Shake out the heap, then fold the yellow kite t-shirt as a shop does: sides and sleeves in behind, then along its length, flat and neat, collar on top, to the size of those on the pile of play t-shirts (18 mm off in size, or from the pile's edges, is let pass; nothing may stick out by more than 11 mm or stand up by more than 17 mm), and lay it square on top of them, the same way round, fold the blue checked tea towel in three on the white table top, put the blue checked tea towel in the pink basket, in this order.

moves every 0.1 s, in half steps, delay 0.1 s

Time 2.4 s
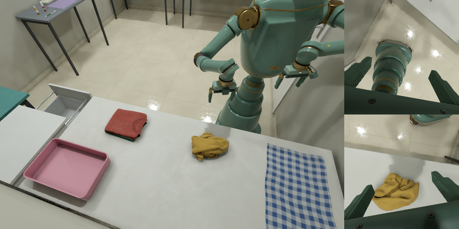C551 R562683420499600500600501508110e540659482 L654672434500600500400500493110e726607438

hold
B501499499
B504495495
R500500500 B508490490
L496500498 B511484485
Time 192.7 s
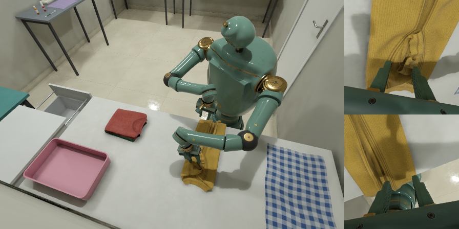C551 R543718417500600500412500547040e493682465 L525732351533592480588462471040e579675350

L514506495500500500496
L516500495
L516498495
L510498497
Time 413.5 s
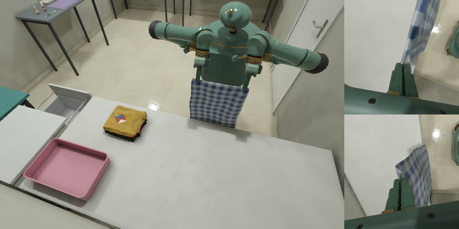C551 R528656427489594468529534589002e478616487 L585655410489594468529534590002e659628420

R488512457497500500500 L486512458497500500500e485528486
R487512460 L487512460
R489512461496500501500 L487512462497502500500
R489512461 L489512461496500501500
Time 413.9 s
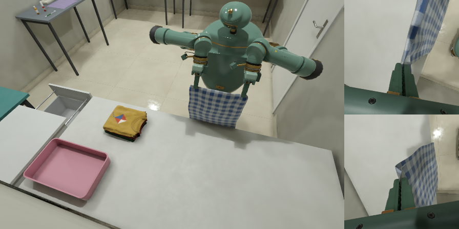C551 R525659418489594467529535589002e478620483 L582658400490594467529534589002e655633417

R489510461496500501500 L489512461
R489510461496500501500 L487512462495500504500
R489512461494500502500 L487512462494502502500
R489512461494500502500 L489512461494500502500
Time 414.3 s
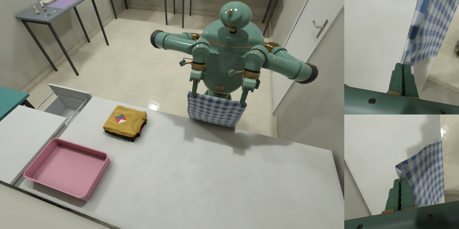C551 R522662409488593465529537588002e480624479 L579661392488593465529537588002e652638416

R487512462494500502500 L487512462494500502500
R488512464493500500500 L488512464494500502500
R489510466493500500500 L488510467494500502500
R495506479 L493506480
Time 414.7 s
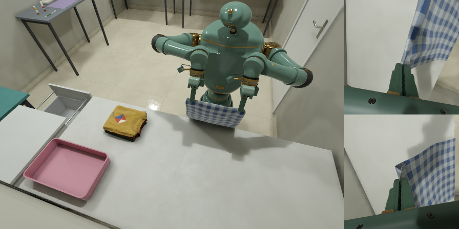C551 R519665400487591461529541587002e481628475 L576664383487591461529541587002e648643415

R499500496498500501500
hold
hold
hold
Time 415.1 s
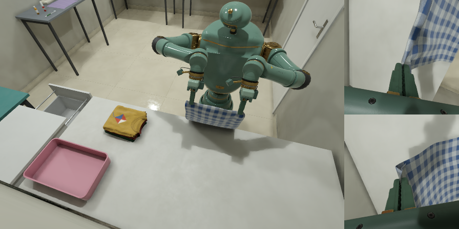C551 R519665399487591460528542586002e481629475 L575664382487591460528542586002e648644414

hold
hold
R500498503
hold
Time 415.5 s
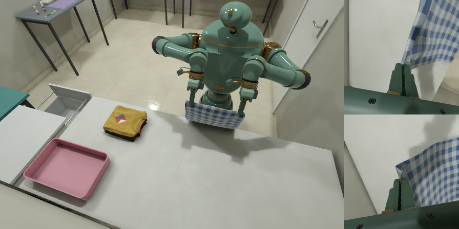C551 R519665399487591460529542586002e481629475 L575664381487591460528542586002e648644414

hold
hold
hold
hold
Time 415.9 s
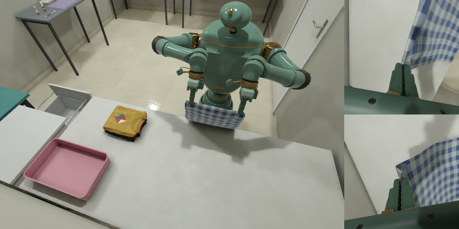C551 R518665399487591460529542586002e481629475 L575664381487591460528542586002e648644414

hold
hold
hold
hold
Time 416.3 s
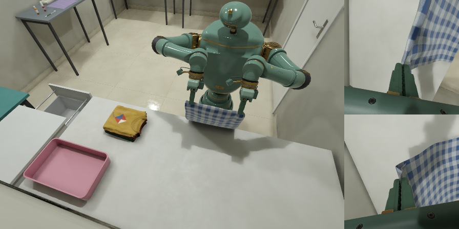C551 R518665399487591460529542586002e481629475 L575664381487591460528542586002e648644414

hold
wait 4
R497504492498500501500 L498504491497500500500
R494510482496500501500 L494510482496500501500
R492514476496500501500 L492514476497500502500e489528496
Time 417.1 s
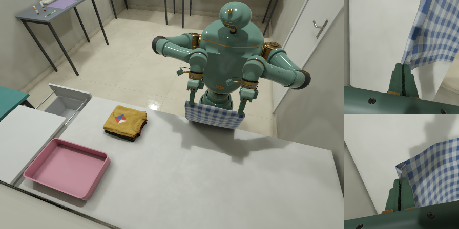C551 R518666398486590459528543586002e481630474 L575665380487590459529543586002e647645414

R492512476496500501500 L492514476497500502500
R493512478496500501500 L493512478496500501500
R495510479496500501500 L493510480494500502500
R495510479496500501500 L493512480
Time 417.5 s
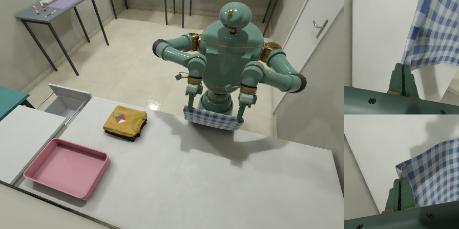C551 R516669392486589457528546584002e482633472 L573668374486589457528546584002e645650414

R493512478496500501500 L493512478496500501500
R493514478494500502500 L492512476496500501500
R493512478 L493512478496500501500
R493510478497500502500 L495512479496500501500
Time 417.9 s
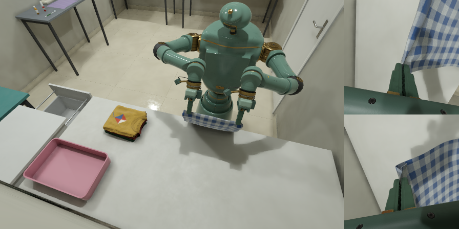C551 R515672387485588454528548583002e483636470 L571671370485588455528548583002e643653413

R495510479496500501500 L493510480494500502500
R496506488 L496506488
hold
R500498503498500501500
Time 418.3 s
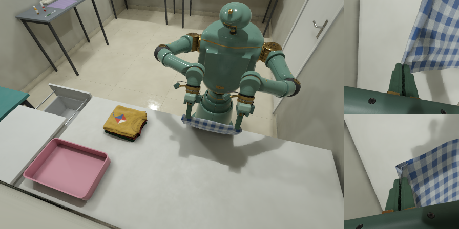C551 R513674383485587453527550582002e483638469 L570673366485587452527550582002e642655413

hold
hold
R500498500
hold
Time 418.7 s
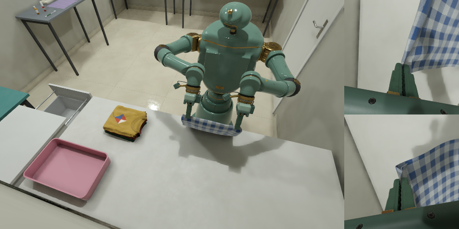C551 R513674383484586452527550582002e483638469 L570673366484586452527550582002e642655413

hold
R501498502
hold
hold
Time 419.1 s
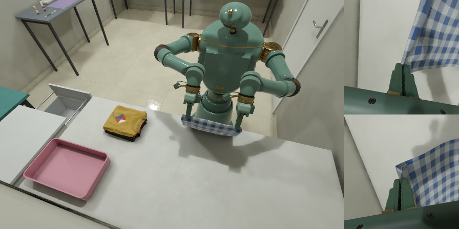C551 R513674383484586452527550582002e483638469 L570673366484586452527550582002e642655413

hold
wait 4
R500498497 L498498497
R497498492498500501500 L497498492498500501500
R497498490 L496498491
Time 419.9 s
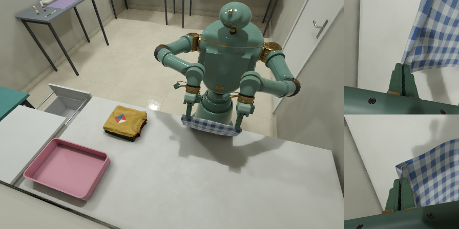C551 R513674383484586452527550582002e484638469 L570673365484586452527550582002e641655413

R498498491497500500500 L496500491496500501500
R498498491496500501500 L498498491
R496498491 L498498491
R496498491497500500500 L496498491498500501500
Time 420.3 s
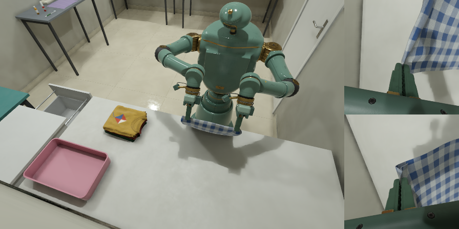C551 R513674381483585451527552581002e484639468 L569673363484585451527552581002e640656413

R498500491497500500500 L496498491497500502500
R499500496
R500498500498500501500
hold
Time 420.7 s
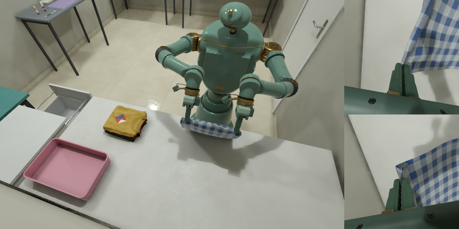C551 R512674379484585450527553581002e485639468 L569673362483585450526553581002e640656414

hold
hold
hold
hold
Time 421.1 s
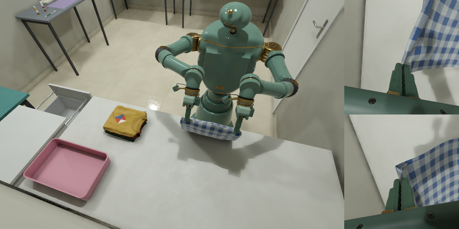C551 R512674379483585449527553580002e485639468 L569673362483585450526553581002e640656414

hold
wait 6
R500498500 L500500500
R500500497498500501500 L500500497
R499502496 L499500496497500500500
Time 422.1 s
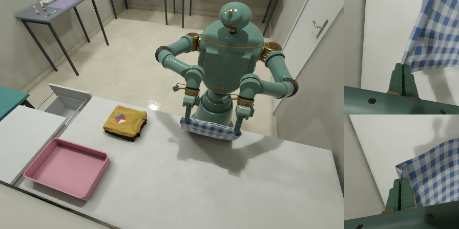C551 R512674379483585449527553580002e485639468 L569673361483585449526553581002e640656414

R498504494496500501500 L498502494496502501500
R497508492 L497510492496502501500
R497516490494500502500 L497518490494500502500
R498526487494500502500 L496528488492500503500
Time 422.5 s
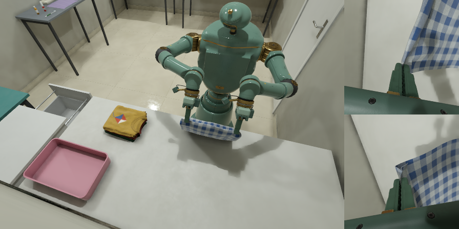C551 R511676377483583448526555579002e485641467 L568675360483583447527555579002e640658414

R496538485492500503500 L496538485492500503500
R494546482491500502500 L494546482494500502500
R494550482491500502500 L493550480494500502500
R494550482 L494550482494500502500
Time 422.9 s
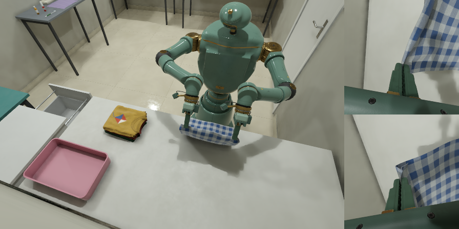C551 R510685373481580443525560576002e484648466 L567684356481581444525559576002e640665414

R494548482496500501500 L495550484494500502500
R496548481 L496548481
R493548480 L493548480
R492548479 L493550480
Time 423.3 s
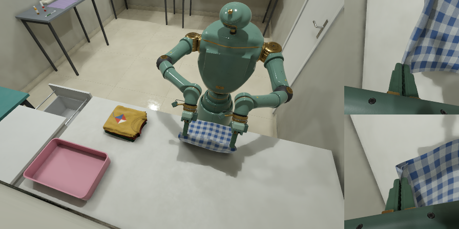C551 R509696369481579442525562575002e486654465 L566695351481579442525562575002e639670415

R495548479 L493548480
R496548485 L495548484
R497546490 L497548490
R499546496502500499500 L498546497502500499500
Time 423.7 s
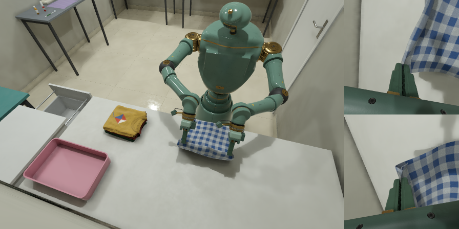C551 R507707365480579442525561575002e489661463 L564706347481579442525562575002e636675416

R500546500506500498500 L500544500506500498500
R501544502510500497500e518512494 L501542502510500497500
R502542503514500495500 L501544504512500496500
R502536506515500494500 L502538509515500494500
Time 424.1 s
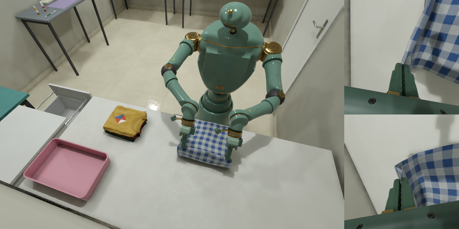C551 R507717364482582446526557578002e493664461 L564716347482582446526557578002e633677417

R504534512518500494500 L505534514518500494500
R505530521521500495500 L507528520521500495500
R509528528522500493500 L510528527524500492500
R510524530522500493500 L508526531524500492500
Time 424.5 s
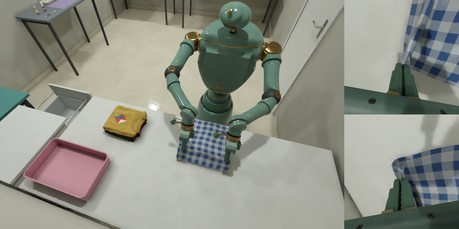C551 R508725367486590459528543585002e497667459 L565724350486590459528544585002e629677418

R510524530522500493500 L508524531522500493500
R509526528522500493500 L511524529521500492500
R507526527520500493500 L510524527520500493500
R509522526518500494500 L507522527518500494500
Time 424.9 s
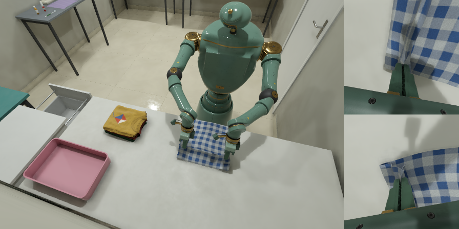C551 R510731374491596474530527591002e501669458 L567730356491596474531528591002e625678419

R507520527518500494500 L507522527518500494500
R509522526516500495500 L509522526518500494500
R508522524516500495500 L509522526516500495500
R508518524516500495500 L507520527515500494500
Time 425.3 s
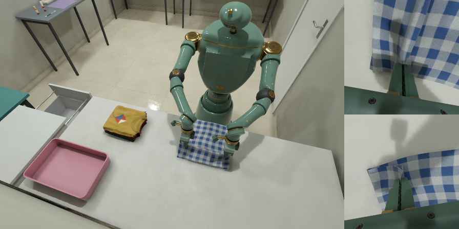C551 R512736379496599486531514594002e505671457 L569735362495599487531514594002e622678420

R508516524515500496500 L508516524514498495500
R505510516509500498500 L505508514
L502504506504500499500
hold
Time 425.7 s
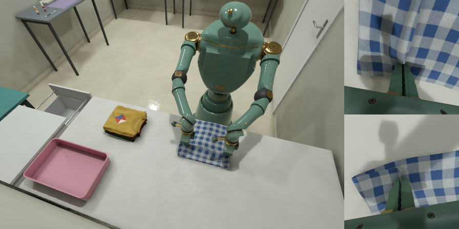C551 R513739383498600495531505595002e507672457 L570738365498600494531506595002e621679421

hold
hold
R500484503 L501484502
R500468503 L502470503
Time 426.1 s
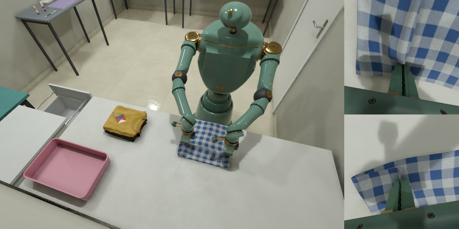C551 R513739383498600495531505595002e506672457 L570738365498600495531505595002e621678421

R501464504 L502464503
R502468506 L501468504
R502474506 L502474506
R500482507 L502480506
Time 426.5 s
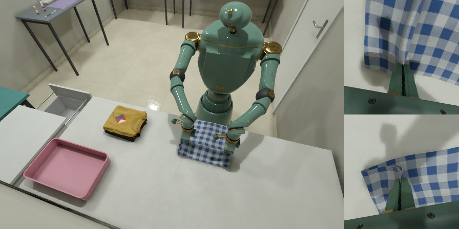C551 R514732383498600495531506595002e503669457 L570731366498600495531505595002e623677420

R503486510504500499500 L503486508502500499500
R504490512506500498500 L504490512506500498500
R505492516510500497500 L505492516510500497500
R505494521514500495500 L505494521514500495500
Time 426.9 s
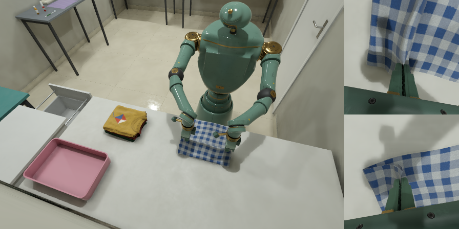C551 R514729385499600498532503595002e502668457 L571728368499600498531503595002e624676419

R508494524516500495500 L508496524516500495500
R508496524518500494500 L508496524518500494500
R506498515512500496500 L505496516512500496500
L502498506
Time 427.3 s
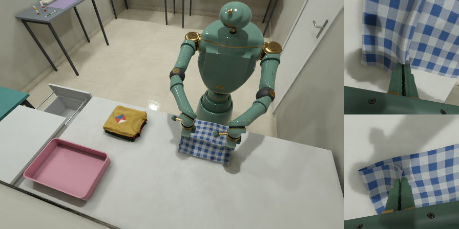C551 R516728390503600509531490594002e505667456 L572728372503600509531490595002e621675420

hold
hold
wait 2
R494482485486500505500 L495482486488500504500
R489466468474500509500e463476510 L489466468474500509500
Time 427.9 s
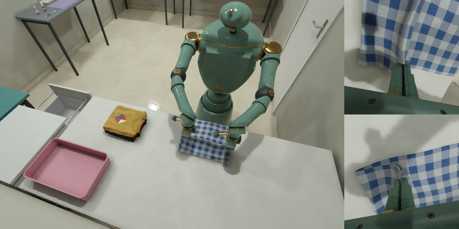C551 R516728390503600509531491595002e503667457 L572727372503600509531491595002e622675419

R488462464469500508500e461474511 L489462461470500510500
R490466463469500508500 L489468461470500510500
R489470461472500509500 L487472462470500510500
R488476464472500509500 L489478466470500510500
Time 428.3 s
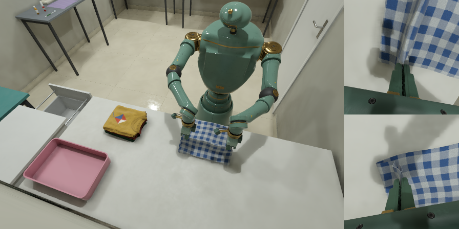C551 R513721381495599487531514594002e497662459 L569720364496599487531514594002e627674418

R489484466472500509500 L489484466472500509500
R491490467473500507500 L488490467474502509500e518502497
R488496464473500507500 L488494464473502510500
R489498461472500509500 L489498461472500509500
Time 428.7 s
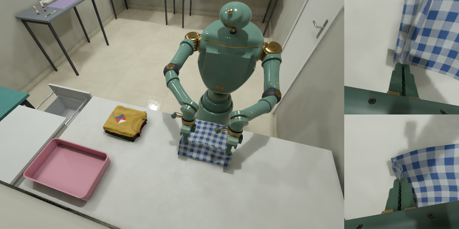C551 R510718374489594467530534589002e494663460 L567717356489594467530534589002e631675417

R490502463472500509500 L489502461472500509500
R488502464472500509500 L488504464472500509500
R490504473478500507500 L491504472478500507500
R495506484486500505500 L495504484486500505500
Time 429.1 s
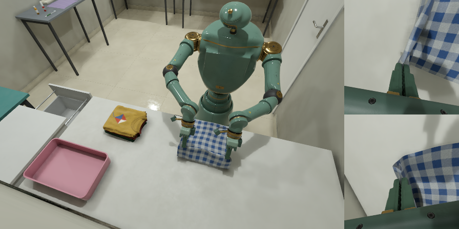C551 R507718365483584448526554580002e493665461 L564717347483584448527555579002e632678418

R500510500498500501500 L498510501498500501500
R504514515510500497500 L505516516510500497500
R507522530522500493500 L510524530524500492500
R511528539532500489500 L513528538532500489500
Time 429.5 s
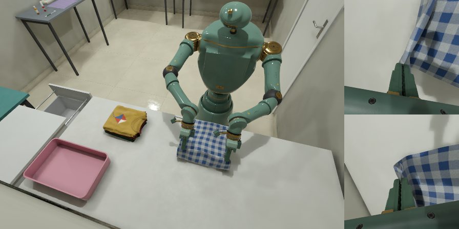C551 R508721366484586451527551582002e494667461 L565720349484586451527551581002e632679418

R514532542536500488500 L514532542536500488500
R514532542534500489500 L514532542534500489500
R511528534527500493500 L512528536528500491500
R508524524518500494500 L508524524520500493500
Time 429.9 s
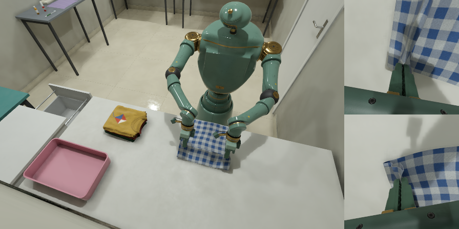C551 R510728375492596474530528591002e499668459 L567727357491596474531528591002e627678419

R504520512510500497500 L504518512
R502516503 L502514506
R502512499 L500514500
R499512498497500500500 L499514496498500501500
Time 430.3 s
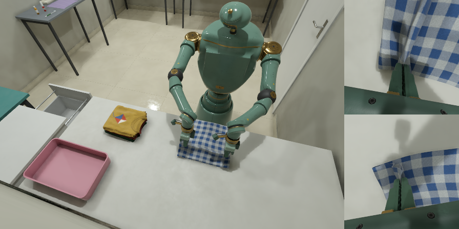C551 R511733377493598480531521593002e502670458 L568732359493598480531521593002e625679420

R498512494496500501500 L497512492496498501500
R497512490492500503500 L497512490492500503500
R496514485491500504500 L496512485491500504500
R494516482490500503500 L497514482490500503500
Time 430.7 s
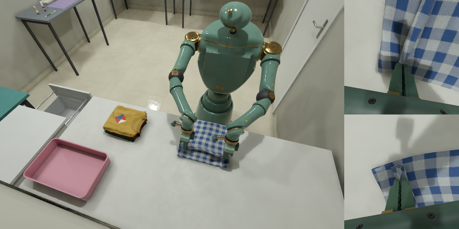C551 R511736375492597476530525592002e502672458 L567735357492597476531525592002e625680420

R493516478487500502500 L493516480487500502500
R492512479485500504500 L493514480486500505500
R495508486 L495508486491500504500
R498506497497500502500
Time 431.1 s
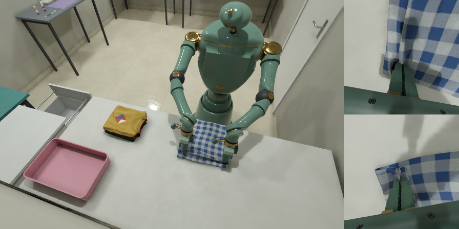C551 R509739371490594468529534589002e504674458 L566738353489594468530534589002e624682421

hold
hold
hold
hold
R501500504503500500500 L501498504502500499500
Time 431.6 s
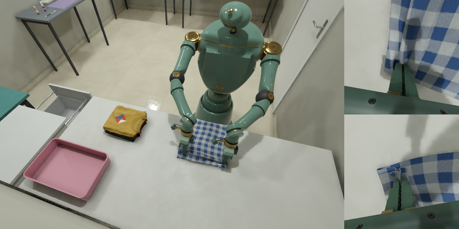C551 R509739370489594467529535589002e503674458 L566738353489594467529534589002e624682421

R502498509506500498500 L503496508506500498500
R502498513508500497500 L504494512508500497500
R504498515508500497500 L505496514508500497500
R504498515509500498500 L504498515508500497500
